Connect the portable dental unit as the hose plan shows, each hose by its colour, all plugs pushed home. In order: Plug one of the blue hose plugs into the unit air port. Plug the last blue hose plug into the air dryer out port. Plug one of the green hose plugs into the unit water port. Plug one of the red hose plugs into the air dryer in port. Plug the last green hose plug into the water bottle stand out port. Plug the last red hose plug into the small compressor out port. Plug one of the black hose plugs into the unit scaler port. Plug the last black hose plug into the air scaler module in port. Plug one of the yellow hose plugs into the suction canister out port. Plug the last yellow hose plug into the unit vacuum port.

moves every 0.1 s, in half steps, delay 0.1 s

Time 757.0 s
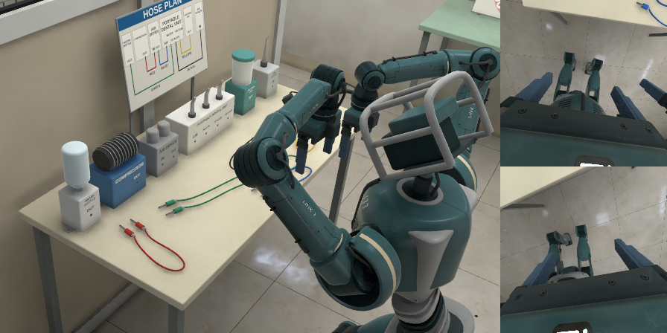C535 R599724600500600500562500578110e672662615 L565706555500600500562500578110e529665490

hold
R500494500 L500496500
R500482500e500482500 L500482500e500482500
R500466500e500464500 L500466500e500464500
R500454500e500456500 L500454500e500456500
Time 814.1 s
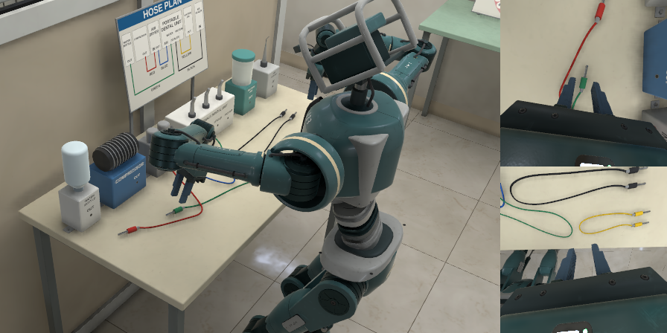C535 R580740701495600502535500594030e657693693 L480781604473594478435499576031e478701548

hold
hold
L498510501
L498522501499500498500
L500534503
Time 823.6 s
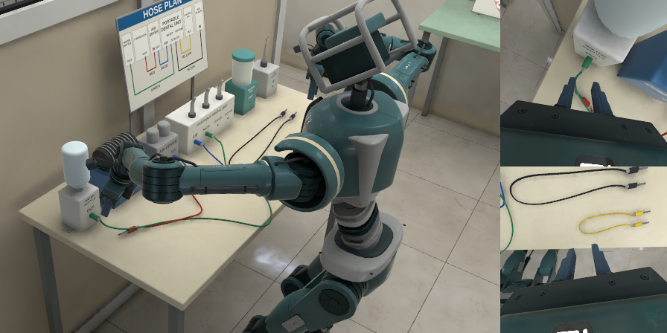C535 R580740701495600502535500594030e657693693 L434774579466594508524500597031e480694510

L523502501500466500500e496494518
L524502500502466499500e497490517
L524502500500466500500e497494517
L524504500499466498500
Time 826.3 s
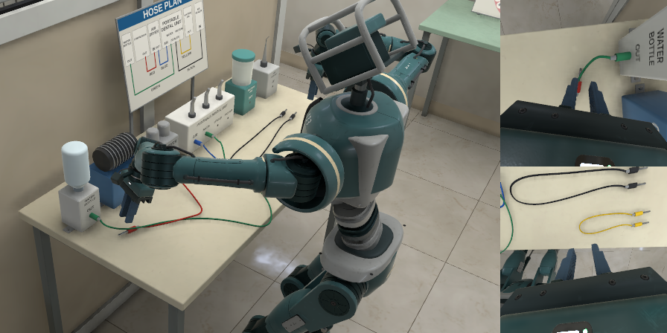C535 R580740701495600502535500594030e657694693 L444783581473594479438500579022e477698527

L481534504
L496528501
L502516496
L507506490
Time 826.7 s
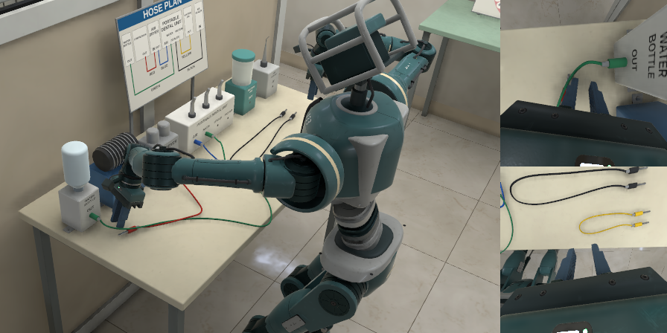C535 R580740701495600502535500594030e657694693 L439789582474594478436501577022e477703531

L516502481
L520500476
L518502477500498500500
L514510485
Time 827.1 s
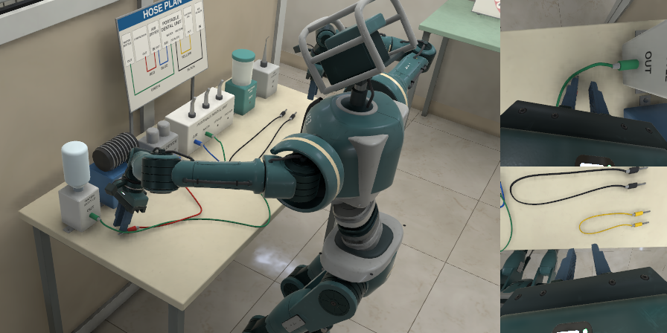C535 R580740701495600502535500594030e657694693 L442790578474594478436500577021e477702527

L510514493
L510512500
L513508508
L518504514e499496516
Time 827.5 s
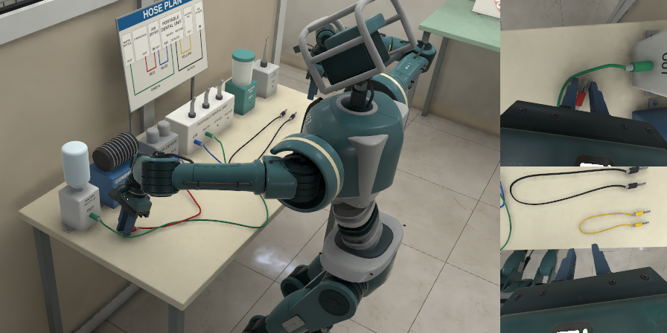C535 R580740701495600502535500594030e657694693 L444792576474594478436500577021e477703526

L520502518
L519500516
L515500511
hold
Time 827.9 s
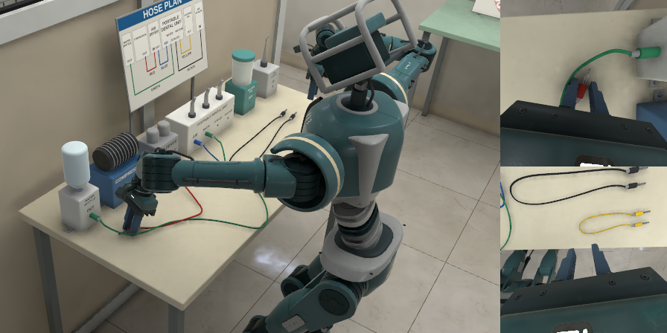C535 R580740701495600502535500594030e657693693 L448793580474594478436500577022e477702528

hold
hold
L501500502
L502500503
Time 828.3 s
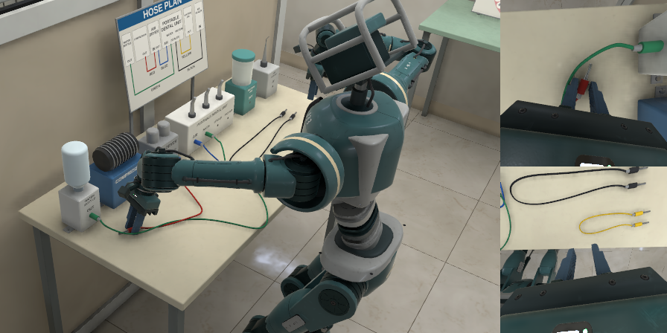C535 R580740701495600502535500594030e657693693 L449793580474594478436500577021e477702529

L504500505
hold
L501500502
hold
hold
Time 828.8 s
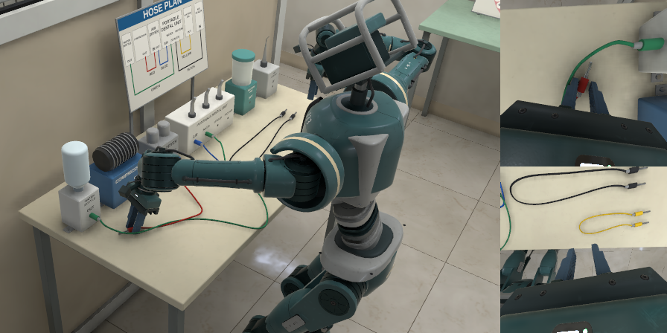C535 R580740701495600502535500594030e657693693 L450793581474594478436500577022e477702529

hold
L500500500500500500478
hold
hold
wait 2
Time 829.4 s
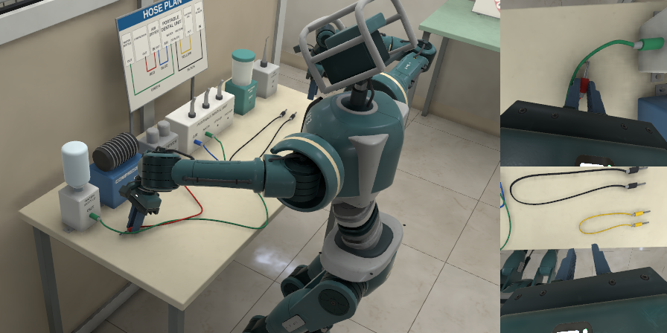C535 R580740701495600502535500594030e657693693 L450793581474594478436500577014e477702529

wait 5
L504498505500502500500
L508494514500504500500
L512490523500510500500
L517486530500518500500
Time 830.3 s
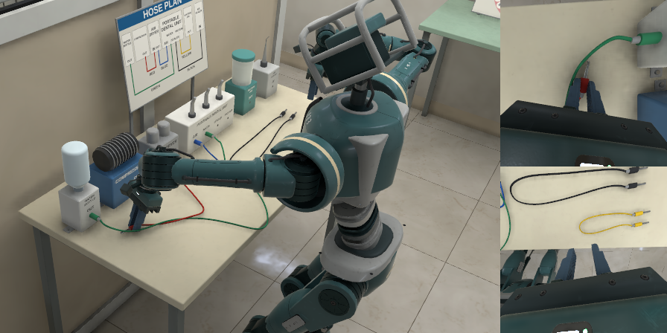C535 R580740701495600502535500594030e657693693 L451792584473594479439500579014e477702531

L517482534500526500500
L519482533500532500500
L518486529500534500500
L516488525500536500500
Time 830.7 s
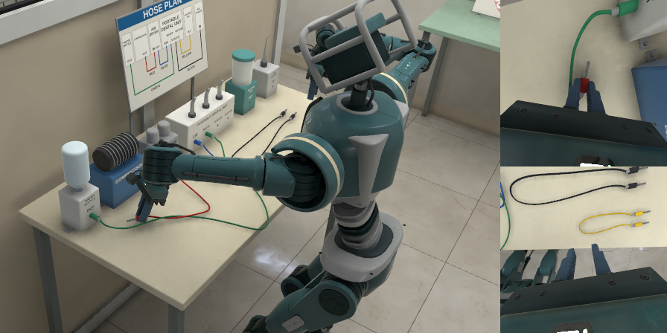C535 R580740701495600502535500594030e657693693 L455789590470594485456500590014e477700533

L515488524500536500500
L515486524500538500500
L515488524502538499500
L513488525502536499500
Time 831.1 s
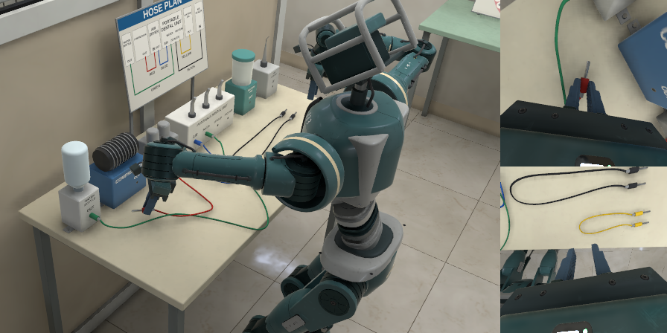C535 R580740701495600502535500594030e657693693 L458786596466594494483500599014e477698533

L514490529500536500500
L515492534500536500500e501488512
L514492537500536500500
L514492539500536500500
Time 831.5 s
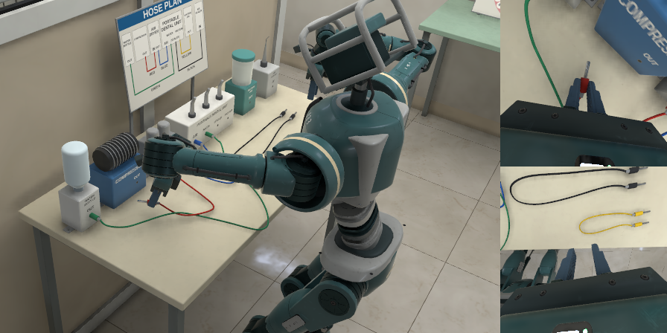C535 R580740701495600502535500594030e657693693 L461784602466594504511500599014e477696534

L512496543500536500500
L507498547500538500500
L501500546500534500500
L497502544502530499500
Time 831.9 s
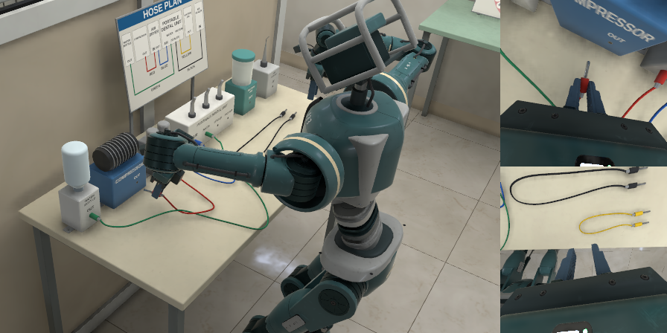C535 R580740701495600502535500594030e657693693 L463783612468594513539501592014e477695538

L493504537502524499500
L492506526500516500500
L493504515500508500500
L497500507501504502500
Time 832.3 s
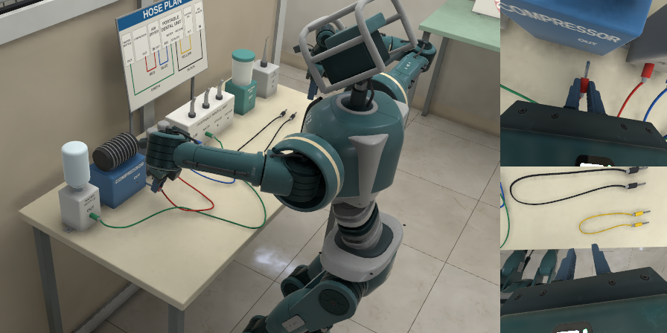C535 R580740701495600502535500594030e657693693 L462784620471594518553500585014e477697543

hold
L499500498500500500500
hold
hold
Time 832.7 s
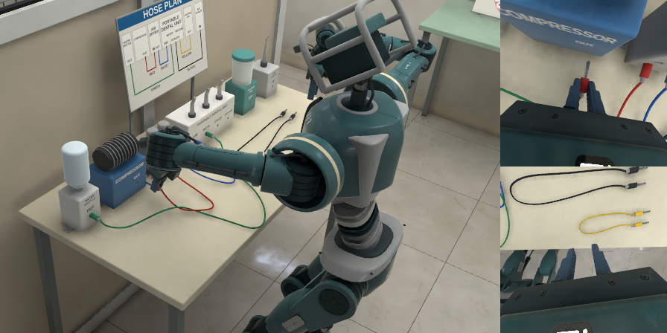C535 R580740701495600502535500594030e657693693 L462784620471594518554500584014e477697542

hold
L493500497
L484502495
L481504494499500498500
L482502496
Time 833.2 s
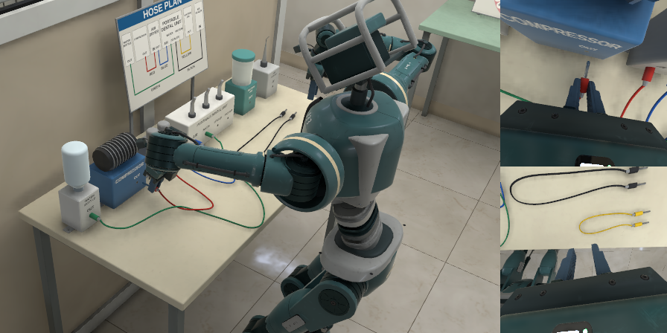C535 R580740701495600502535500594030e657693693 L459784619471594518554500584014e477698542

L483500500
L486500505
L487500509
L487500509
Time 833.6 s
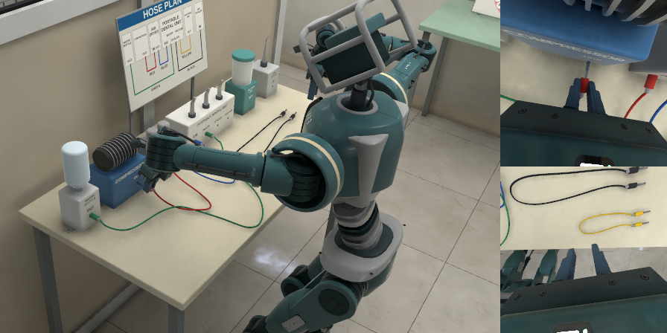C535 R580740701495600502535500594030e657693693 L455784620471594518554500584014e477698543

L483500510
L478500514
L476502515
L470502517
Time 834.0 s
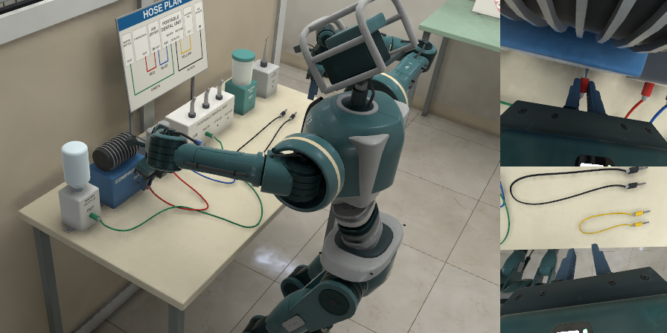C535 R580740701495600502535500594030e657693693 L452784622472594518553500585014e478699544

L469502518
L462502523
L473502517
L479502512
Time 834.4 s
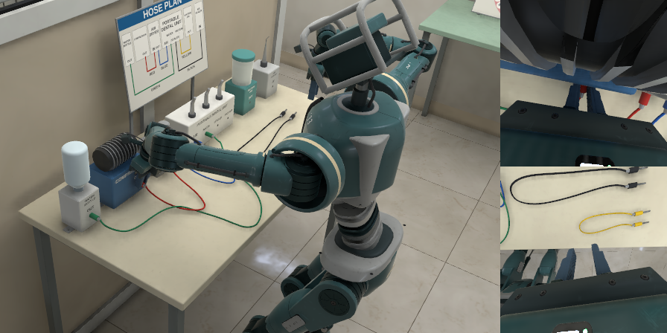C535 R581740700495600502535500594030e657693693 L449784624473595516553501585014e478701548

L489502505
L500502500
L503502498
hold
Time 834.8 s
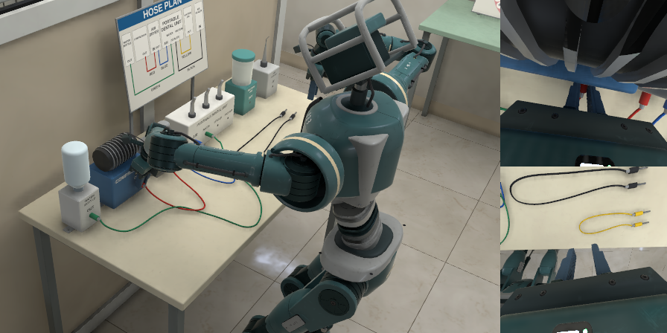C535 R580740701495600502535500594030e657693693 L449784624471594518553500585014e478701546

hold
R498502504500502500500 L502500499500500500517
R497508510501508502500 L502498499
R494514519501516502500 L505490496
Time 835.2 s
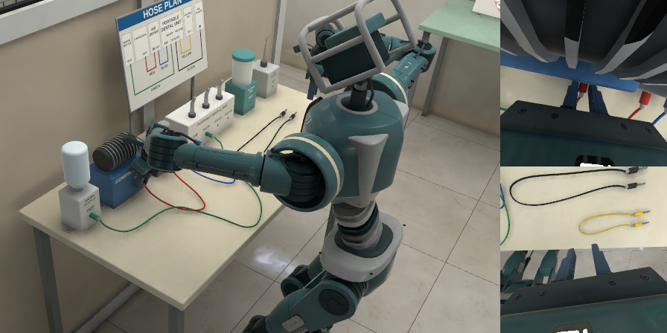C535 R580741701495600502536500593030e657693693 L450784623471594518554500584023e478701546

R490518530502524503500 L511478492e499478491
R487524537502530506500 L518462480499500498500
R486528542502534506500 L523450464
R485528543504536505500 L527446441499504496500
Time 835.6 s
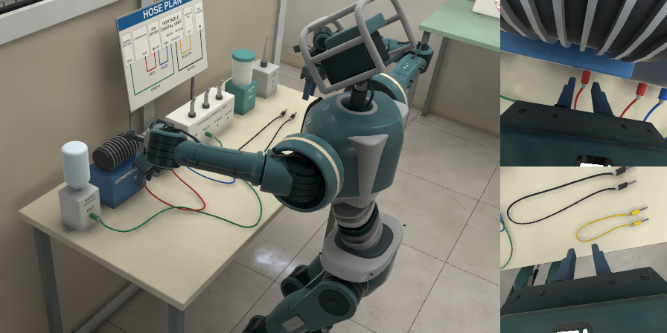C535 R577745708492600504554501584030e656695694 L453778620472594517553500585031e478696543

R485528543506536505500 L526448424497506492500
R485528543506536505500 L525454412494506492500
R485528543505536504500 L526460402494506492500
R485528543505536504500 L523464399494506492500
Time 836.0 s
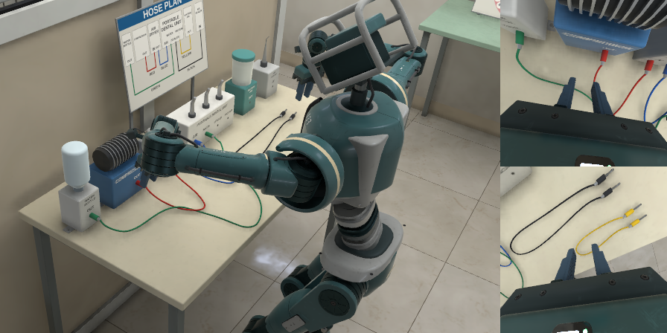C535 R574752718491599510575500566030e653699696 L458767603476596516557500582031e478689526

R487526544505536504500 L522464398493506490500
R487526544507536503500 L522464398493506490500e531490403
R486528542507534503500 L523464399493506490500e538494406
R486530542507534503500 L523464399493506490500e543506407
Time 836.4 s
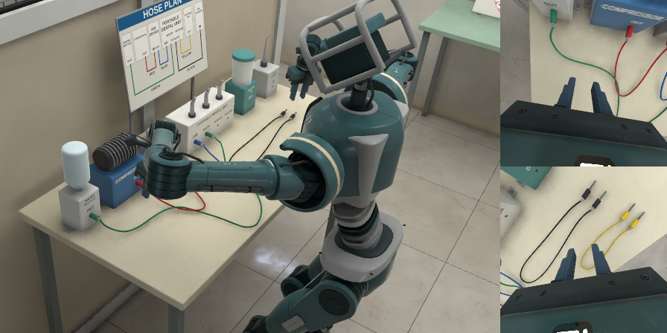C535 R570758728492598516590500543030e648706698 L463759580483598513560500580031e483686503

R487528544507536503500 L522464398493506490500e551516406
R487526544508536501500 L522462398494508492500
R487528544508536501500 L525464398493508493500
R487528544508536501500 L524462396491506491500
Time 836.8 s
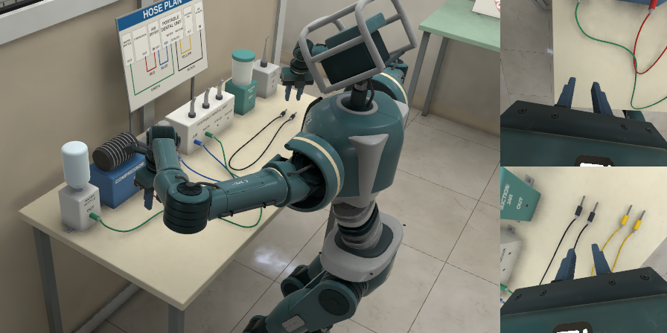C535 R567764737496597523599500517030e642713700 L468750558489599510564499577031e495689483

R487528544507534500500 L522464400491506491500
R489528543507534500500 L519468410493506493500
R489528543507536500500 L515472422494506492500
R488528541507536500500 L511480443
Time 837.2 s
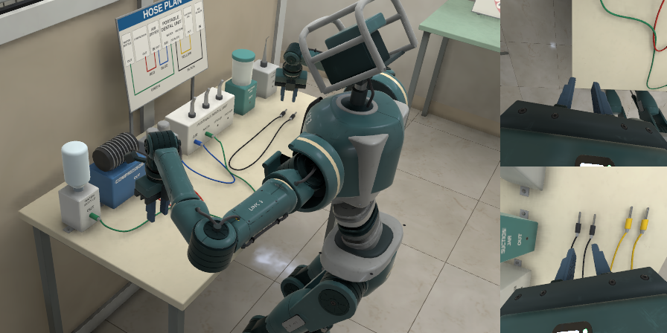C535 R565770747503596528599500490030e633720701 L473743538494600506568499574031e508699469

R488532538506534498500 L506488464496502498500
R492532533506530498500 L503494483
R494532526506526498500
R496528515504518499500 L500500500499500498500
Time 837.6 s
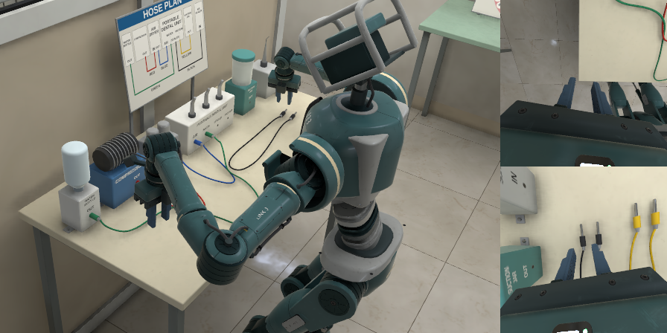C535 R562777755512595530594499465030e622726701 L474740531496600504569500573031e513704465

R497522507503510500500
hold
hold
R500500500
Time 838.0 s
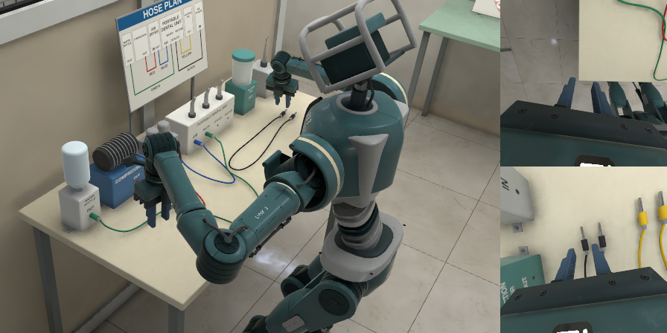C535 R562781757514594531591500459030e619728701 L474740531497600504569500573031e513703465

hold
R500502500
R501510502
R504520505
R506534508
R507542510502502499500
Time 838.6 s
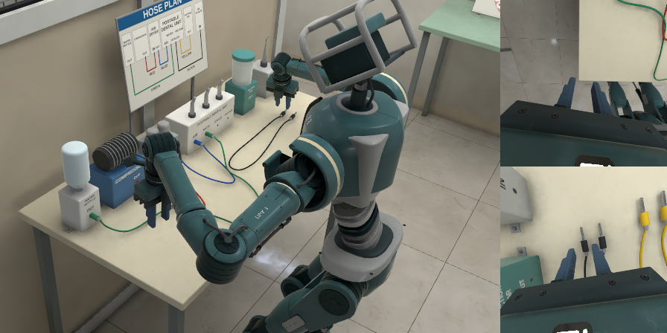C535 R562783757514594531591500459030e619729701 L474740531497600504569500573031e513703465

R505538506
R502530503
R501520502
R501512502
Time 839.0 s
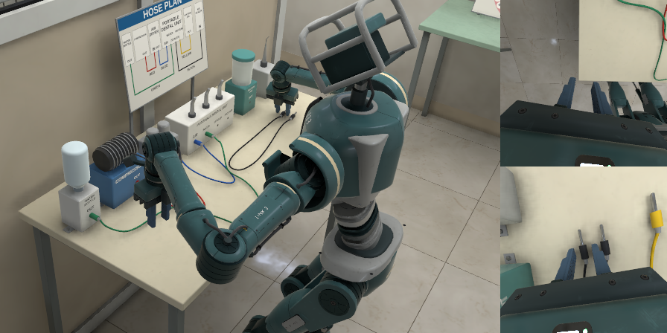C535 R563791759515594531591500458030e617732700 L474740531497600504569500573031e513703465

R500506500e501494502
hold
hold
hold
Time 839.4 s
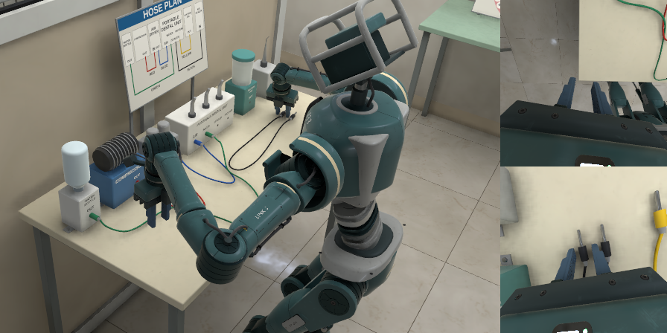C535 R563793759515594532591500458030e617731700 L474740531497600504569500573031e513703465

R500502500500500500470
L500500500
hold
L500500500
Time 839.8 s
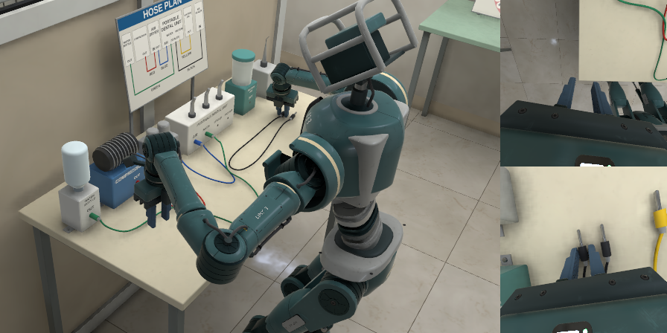C535 R563793759515594532591500458015e617731700 L474740531497600504569500573031e513703465

hold
hold
R500500500
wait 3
R500494500
R499484498500498500500
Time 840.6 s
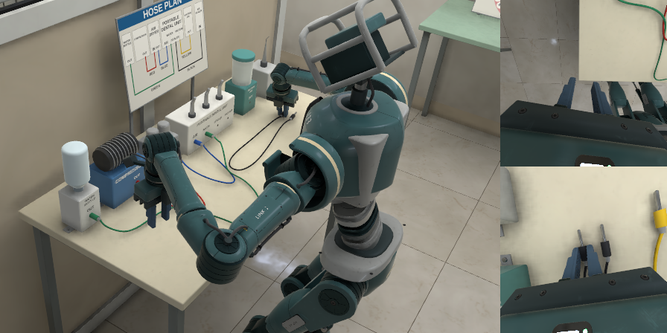C535 R563793759515594532591500458013e617731700 L474740531497600504569500573031e513703465

R496472495500494500500
R491460487500490500500
R482454479498482501500
R475458469498474501500
